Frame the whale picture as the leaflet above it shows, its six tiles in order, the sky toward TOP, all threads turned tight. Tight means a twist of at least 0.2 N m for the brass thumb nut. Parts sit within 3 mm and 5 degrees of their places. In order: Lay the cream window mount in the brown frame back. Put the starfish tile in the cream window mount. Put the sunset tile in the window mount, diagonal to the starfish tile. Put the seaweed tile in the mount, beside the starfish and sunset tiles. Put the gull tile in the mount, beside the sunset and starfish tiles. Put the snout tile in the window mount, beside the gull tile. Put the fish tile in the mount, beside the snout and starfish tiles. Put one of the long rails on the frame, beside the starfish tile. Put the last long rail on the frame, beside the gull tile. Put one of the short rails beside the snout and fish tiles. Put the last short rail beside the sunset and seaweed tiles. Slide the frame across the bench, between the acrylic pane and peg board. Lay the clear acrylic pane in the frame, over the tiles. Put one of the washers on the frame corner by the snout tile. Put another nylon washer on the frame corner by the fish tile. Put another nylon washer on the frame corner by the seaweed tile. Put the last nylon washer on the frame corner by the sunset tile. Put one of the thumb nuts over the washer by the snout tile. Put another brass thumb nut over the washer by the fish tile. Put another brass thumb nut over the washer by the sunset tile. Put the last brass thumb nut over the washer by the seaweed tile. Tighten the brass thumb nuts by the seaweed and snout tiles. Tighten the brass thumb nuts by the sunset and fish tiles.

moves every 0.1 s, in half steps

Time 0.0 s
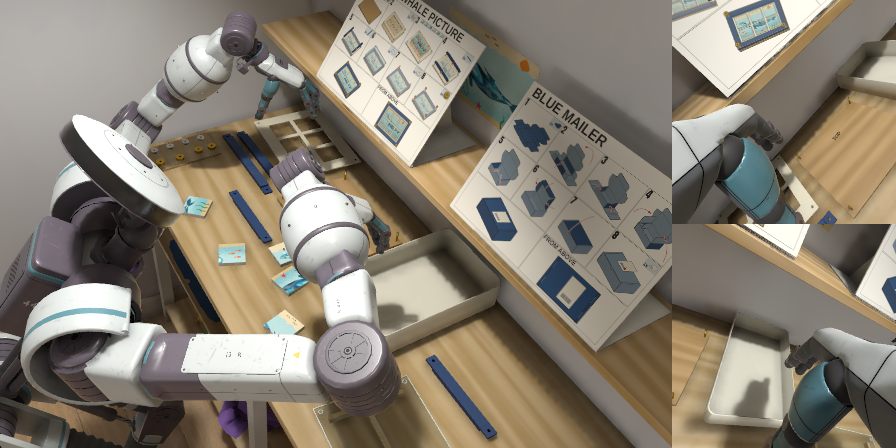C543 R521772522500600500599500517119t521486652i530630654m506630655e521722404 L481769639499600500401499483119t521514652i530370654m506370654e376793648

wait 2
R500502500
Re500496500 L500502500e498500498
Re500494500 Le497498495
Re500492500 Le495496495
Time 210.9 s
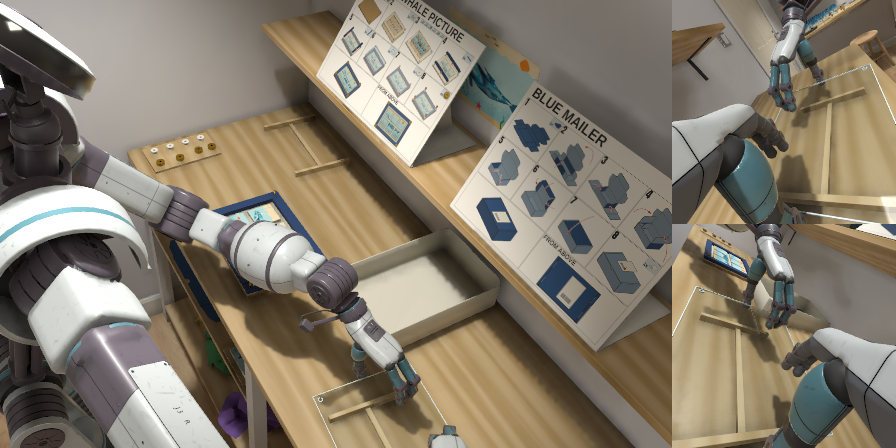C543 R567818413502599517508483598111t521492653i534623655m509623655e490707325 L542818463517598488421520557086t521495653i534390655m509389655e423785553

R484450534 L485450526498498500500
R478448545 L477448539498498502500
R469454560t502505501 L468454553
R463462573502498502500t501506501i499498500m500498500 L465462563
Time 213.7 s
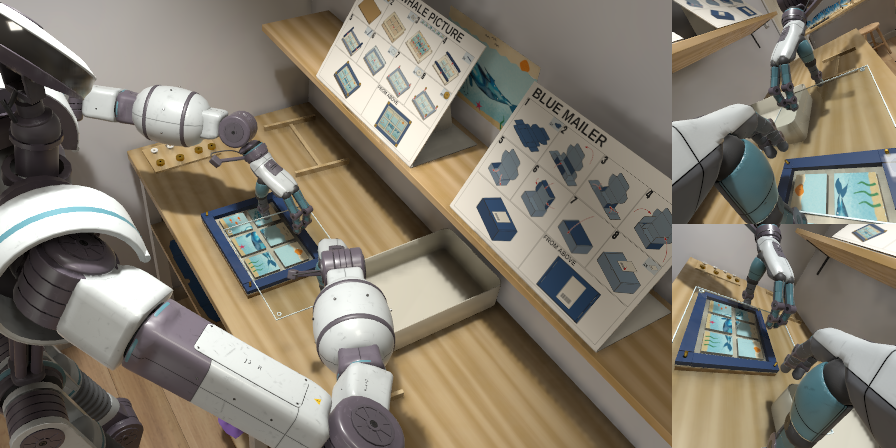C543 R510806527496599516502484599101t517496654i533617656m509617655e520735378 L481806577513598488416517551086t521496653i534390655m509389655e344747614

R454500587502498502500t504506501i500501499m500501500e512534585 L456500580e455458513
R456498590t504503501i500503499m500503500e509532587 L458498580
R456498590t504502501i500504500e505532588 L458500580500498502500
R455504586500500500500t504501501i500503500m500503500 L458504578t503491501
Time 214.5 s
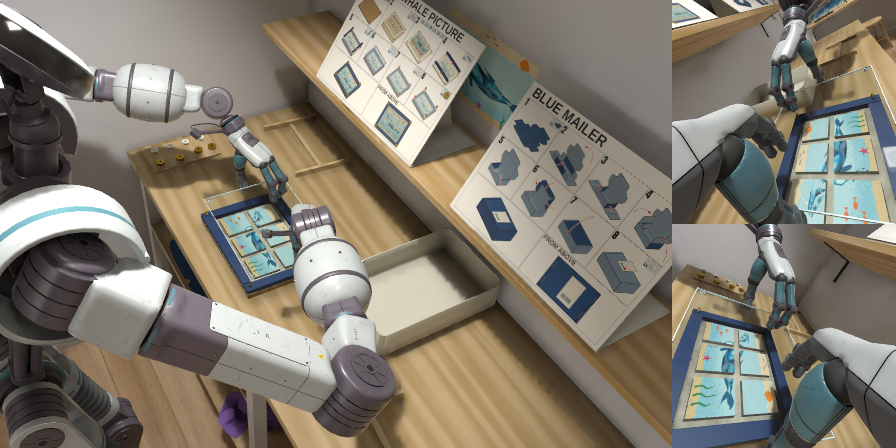C543 R493811560494599516500484599111t518490653i534621655m509621655e521748412 L464811609512599488415516550084t522493653i534390655m509389655e330736615

R478542543t503511502i500498500m500497500 L479542537500498502500t503494501
R485538530500500500500t504503501i500502500m500502500 L486540524
R491530517i500503499 L494530511t503494501
R494522509t505501500 L499522504t503494500
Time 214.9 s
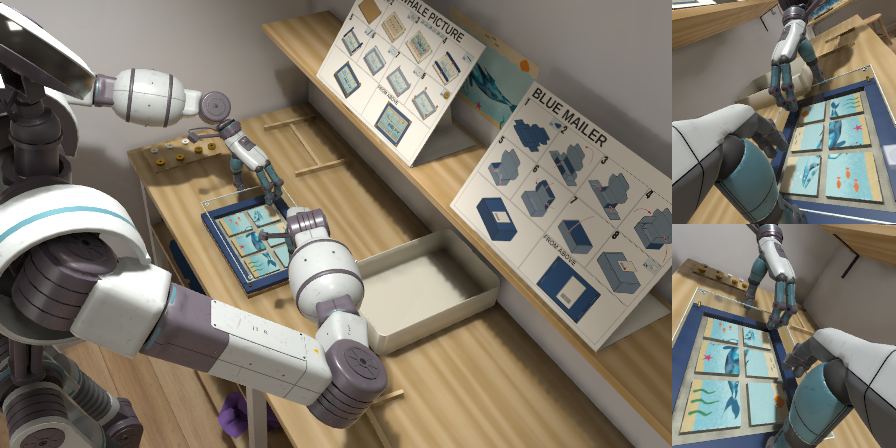C543 R491819565494599515500485599113t519489652i534622655m509622655e518754419 L461819614511599488414516549084t522493654i534390655m509389655e329738614

R497512504t505504501 L502512498t501498500m500501500
Rt505506501i500501500 Lt500496500i500503500m499503500
L500500498t500501500i500499500m499500500
Rt504507502 Li500499500
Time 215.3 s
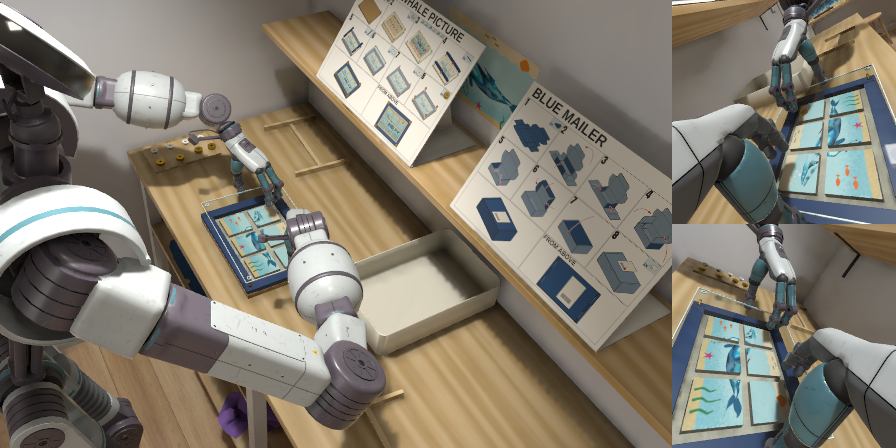C543 R490820565494599516500484599113t522490652i534623655m509623655e517755419 L461820614511599488414516549085t520496653i534390655m509390655e330739614

Rt503507502 Lm500499500
L500500498
R499502504t502506501 L498504498498498500500t503496500
R501508504500500500500e503494509 L498510498t503495500
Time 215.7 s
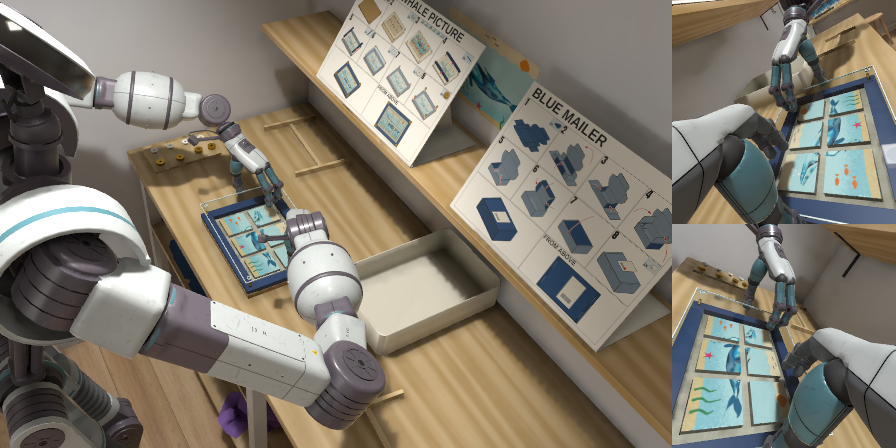C543 R490820565494599516500484599111t522492653i534623655m509623655e517755419 L461821614511599488414516549089t520499653i534389655m509389655e330740614

R501512504498498500500e504494511 L498516498498498500500t504494500
R501510506 L498516500t504493500
R497512504t501505502 L498514500498498500500t504493500
R497510504 L502510498
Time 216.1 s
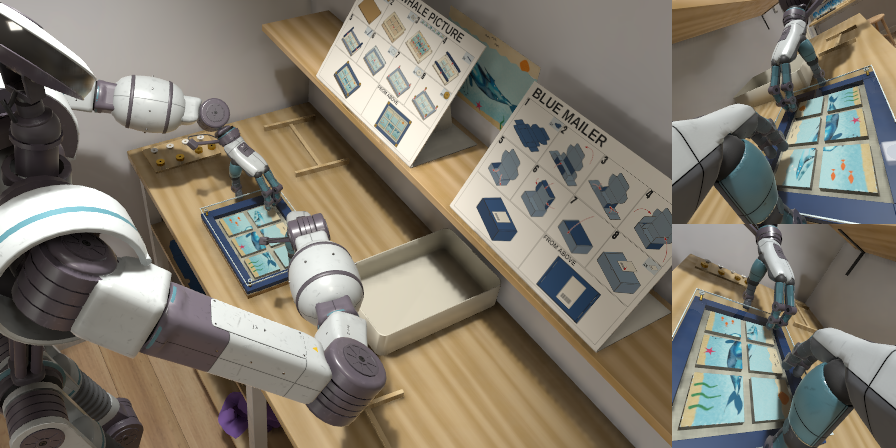C543 R491823566495599515499485599111t522492653i534623655m509623654e518755420 L460824614512598487414517548088t521497652i534389655m509389655e329741613

R498514502 L503512496t503492501
R498516502 L501514496
R500520502t502506501 L501516496t504491501
R500520502 L503518496
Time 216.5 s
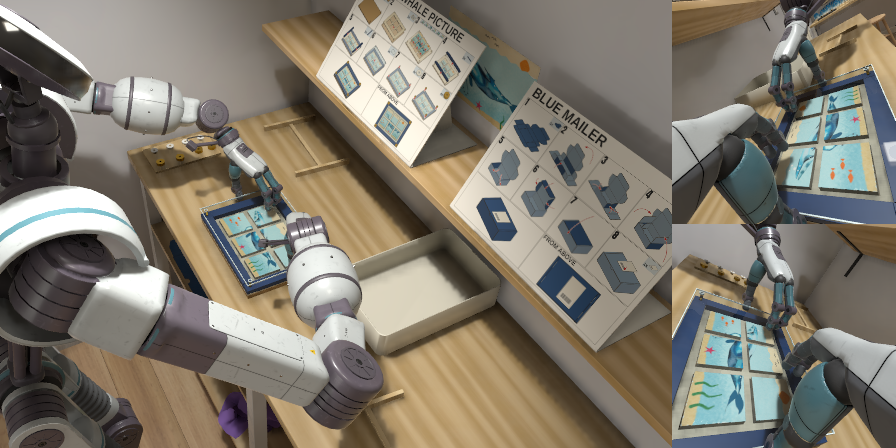C543 R491823566495598517499483599111t521493653i534623655m509624654e517755420 L460824614514598487414518548087t521497653i534389655m509389654e329742612

Lt504491501
R499518504
Lt504490501
Rm501498502 Lm501501502
Rt503505501 Lm501502502
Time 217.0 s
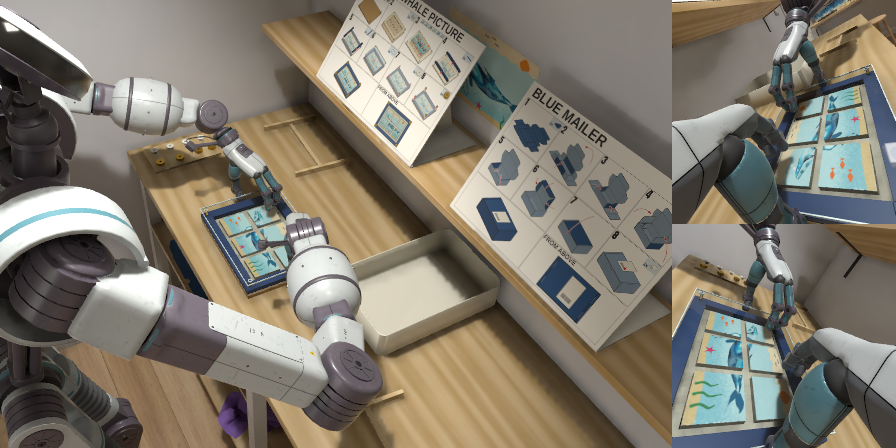C543 R491823566495598517499483598111t521493653i534623655m509624654e517756419 L460825614514598487414519548087t521496653i534389655m509388653e329742612

R499512504 L503510496t504490501e507492505
R499508504 L503504496m500502502
R499498504 L505496497t505490501m500502502
R499490504m501498501 L503488494m500502502
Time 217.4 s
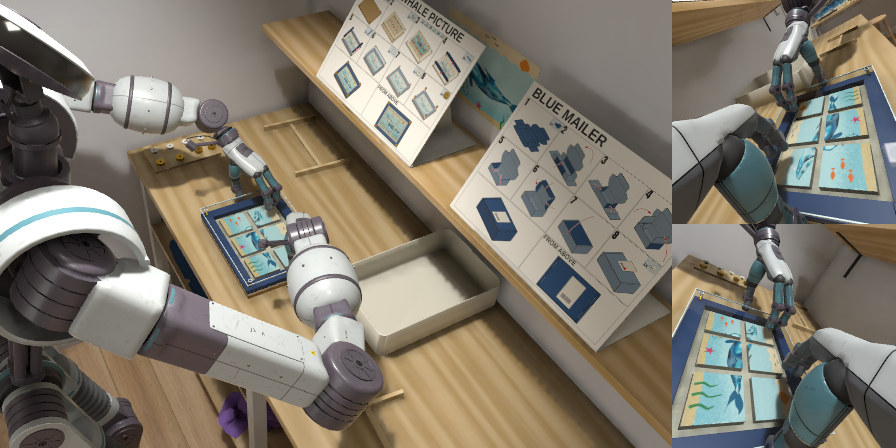C543 R491823566495598517499483599110t521493653i534623655m509624655e517756419 L460824614514598486414518548087t521496653i534389655m509389655e329741613

R499484504m501498501 L503482494t505489501m500502501
R497480504 L503478496
R497484504m500501500 L503484496
Rt504507502m499501499 Lm500499499
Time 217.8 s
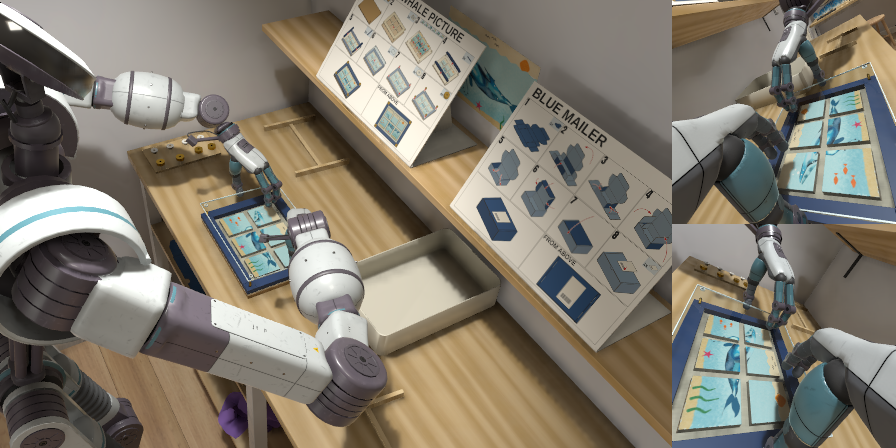C543 R491820566495599515499485599111t521491653i534623655m510622656e518754420 L460821614512598487414517548083t522493654i534389655m509390656e329739614

R495500503
Lt503492500m500499499
Lt503493500
Rt504509503
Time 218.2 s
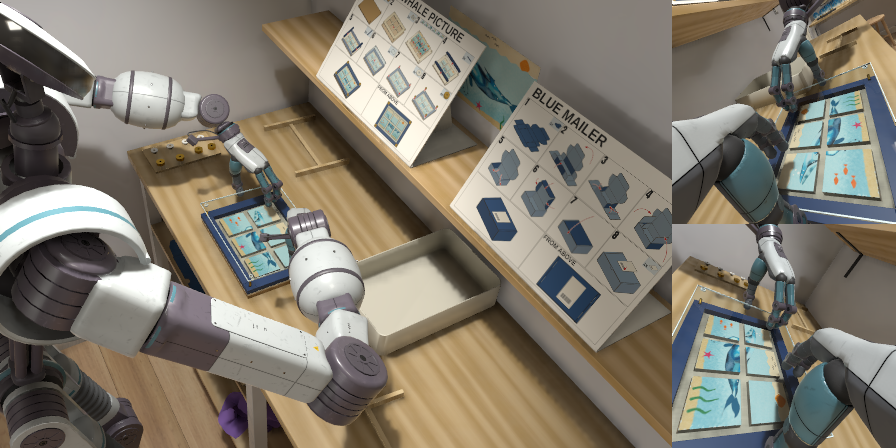C543 R491820566495599515499485599112t521491653i534623655m509623655e518753420 L460821614512598487414517548084t522493653i534389655m509389655e329739614

L501502496500498500500
R493500503500502498500 L500504498500498498500t503493500
R493500505501502496500t505510502 L498506498501500494500t503493500
R491500505501502494500 L498506498501500494500t503493500
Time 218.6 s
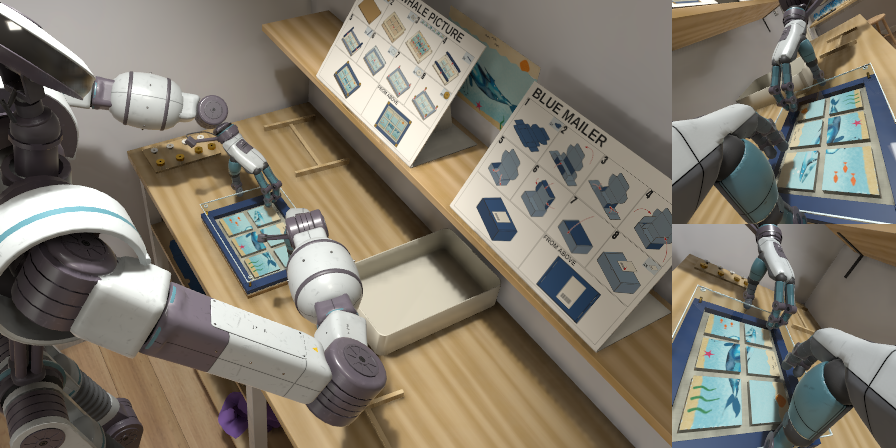C543 R491820566497599515499485599110t521493654i534623655m509623655e518754420 L460821614514598488414519548085t521494653i534389655m509389655e328739614

R493500505t505509501 L500504498501500494500
R493500505503502496500 L501504496
R495500503 L501504496500500498500
Lt504493501
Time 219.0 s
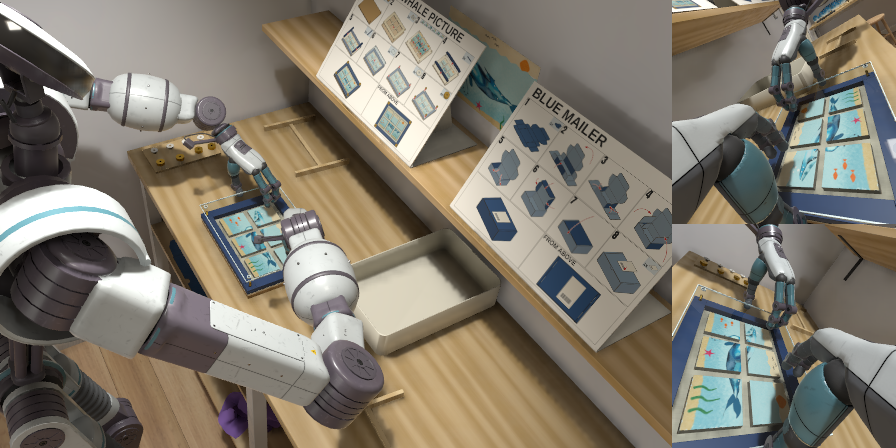C543 R490820566499599516499484599109t522494653i534623655m509623655e517756420 L460822615517598488415520549085t521495653i534389655m509389655e327739613

hold
hold
R498504502t503507502 L503504492
R500510498t503506502 L506508489500498500500
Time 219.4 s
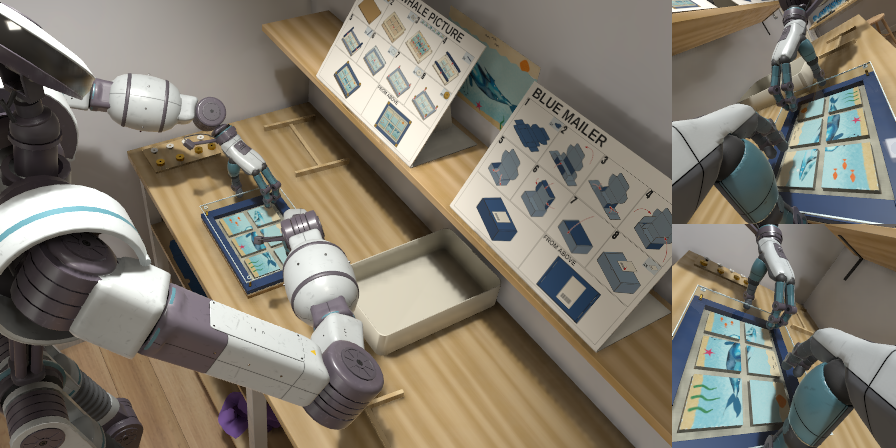C543 R490820566499599516499484599109t522494653i534623655m509623655e517756420 L460822615517598489415520549086t521496653i534389655m509389655e327740613

R501514496 L506512489
R500514498 L503512492t504492500
R498512502 L501512494t504491500
R498508502 L501510496
